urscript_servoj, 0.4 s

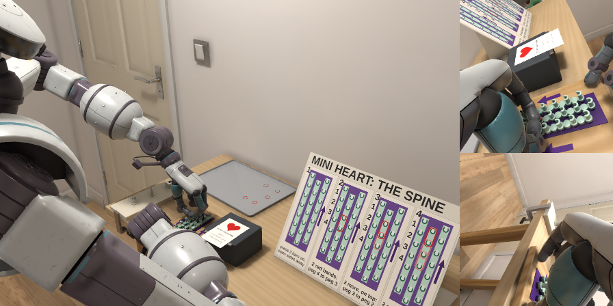R joints 64 33 -84 131 14 -50 -17, 445 149 32, 63 20 -75, -24 97 6, 43, tips 13 16 151, 21 103 153, 9 54 93. L joints 113 65 -120 119 90 -24 -18, 554 190 42, -2 -9 -100, -45 89 -7, 0, tips 24 -48 133, 28 -63 135, 9 -54 85. Torso joints 476. Camera 20 -893 832, 48 76 -44, 83 -55 -5
servoj([1.1140, 0.5839, -1.4688, 2.2808, 0.2497, -0.8708, -0.2903]) # right
rq_move(164) # right
set_thumb([0.013, 0.016, 0.151]) # right
set_index([0.021, 0.103, 0.153]) # right
set_middle([0.009, 0.054, 0.093]) # right
servoj([1.9647, 1.1377, -2.0976, 2.0715, 1.5787, -0.4171, -0.3116]) # left
rq_move(255) # left
set_thumb([0.024, -0.048, 0.133]) # left
set_index([0.028, -0.063, 0.135]) # left
set_middle([0.009, -0.054, 0.085]) # left
set_torso([0.476])

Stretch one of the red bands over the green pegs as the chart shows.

servoj([1.1100, 0.5838, -1.4724, 2.2549, 0.2619, -0.8539, -0.2879]) # right
rq_move(157) # right
set_thumb([0.028, 0.013, 0.152]) # right
set_index([0.023, 0.105, 0.154]) # right
servoj([1.9580, 1.1619, -2.0894, 2.0657, 1.6242, -0.4275, -0.3736]) # left
set_thumb([0.024, -0.051, 0.132]) # left
set_index([0.028, -0.060, 0.133]) # left
set_middle([0.009, -0.055, 0.085]) # left
